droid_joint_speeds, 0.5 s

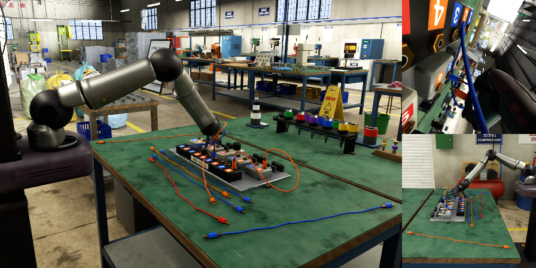R joints 22 70 32 76 -94 -37 -42, 758 135 114, 92 23 -33, -24 97 0, 0, tips 18 38 106, 19 54 108, 6 45 62, -10 44 55, -22 42 50. Torso joints 723. Base. Camera -91 -1014 510, 53 80 -27, 84 -55 0

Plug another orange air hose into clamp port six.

[0.00, 0.00, 0.00, 0.00, 0.00, 0.00, 0.00, 1.00, 0.004, 0.013, -0.011, 0.004, -0.010, -0.011, 0.000, 0.000, 0.002, 0.000, -0.001, 0.003, 0.001, 0.000, 0.002, 0.000, 0.000, 0.000, 0.000]
